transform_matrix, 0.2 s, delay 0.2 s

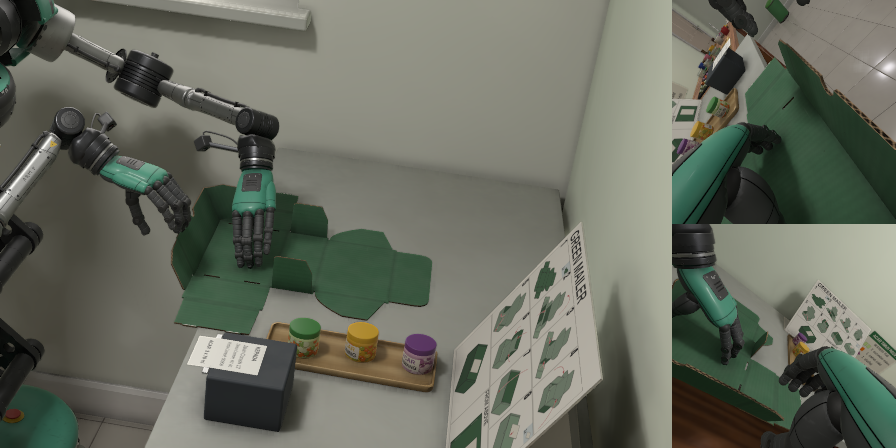R 453 -121 101, 36 -5 -93, 93 -11 36, 55, tips 15 12 125, 21 82 125, 4 82 125, -13 82 121, -28 85 109. L 582 12 11, 18 -1 -98, 0 100 -1, 96, tips 12 17 120, 21 -111 121, 4 -111 122, -12 -112 119, -28 -110 98. Base. Camera 841 -1755 975, -6 89 -45, 99 12 11
right matrix: 0.118 0.925 0.360 0.453 0.993 -0.107 -0.050 -0.121 -0.008 0.363 -0.932 0.101; gripper: 0.055; thumb: 0.015 0.012 0.125; index: 0.021 0.082 0.125; middle: 0.004 0.082 0.125; ring: -0.013 0.082 0.121; little: -0.028 0.085 0.109
left matrix: -0.983 -0.004 0.183 0.582 -0.006 1.000 -0.010 0.012 -0.183 -0.011 -0.983 0.011; gripper: 0.096; thumb: 0.012 0.017 0.120; index: 0.021 -0.111 0.121; middle: 0.004 -0.111 0.122; ring: -0.012 -0.112 0.119; little: -0.028 -0.110 0.098
base: 0.000 0.000 0.000

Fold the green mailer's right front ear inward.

right matrix: 0.359 0.864 0.353 0.419 0.934 -0.332 -0.134 -0.128 0.001 0.377 -0.926 0.075; gripper: 0.059; thumb: 0.015 0.010 0.125; index: 0.021 0.083 0.125; middle: 0.004 0.084 0.125; ring: -0.013 0.084 0.121; little: -0.028 0.086 0.109
left matrix: -0.985 -0.004 0.174 0.582 -0.006 1.000 -0.010 0.014 -0.174 -0.011 -0.985 0.002; thumb: 0.015 0.016 0.120
